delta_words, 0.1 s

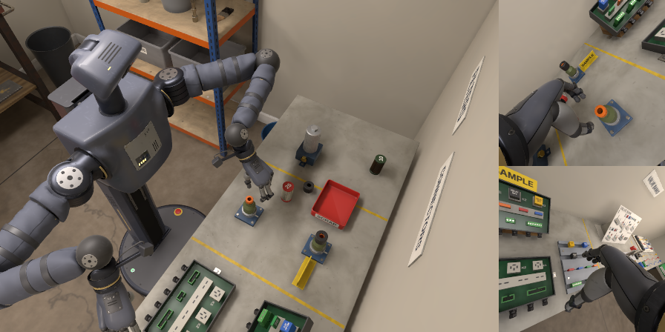R -276 904 194, 1 100 0, 35 0 -94, 96, tips 15 -12 123, 21 106 124, 4 106 125, -13 107 122, -28 104 102. L 27 1003 621, 0 100 0, -71 0 70, 53, tips 15 -13 124, 24 -81 125, 6 -80 125, -10 -41 65, -22 -40 58. Base. Camera 1141, 0 81 59, 100 0 0

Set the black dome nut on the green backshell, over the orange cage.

R right 1 away 1 tipaway 0 L right 49 down 4 away 24 cw 4 open 1t500500500i500500500m500500500r500500501l500500500 B500500500
